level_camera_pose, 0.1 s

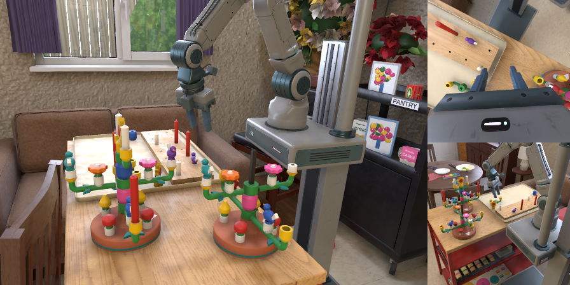R -28 279 982, 19 95 25, 80 0 -60, 48. Base. Camera 493, 1 32 95, 100 -4 0
R493570496519595525580500440048 B500500500

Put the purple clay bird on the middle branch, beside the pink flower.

R491574507512593534594501465048
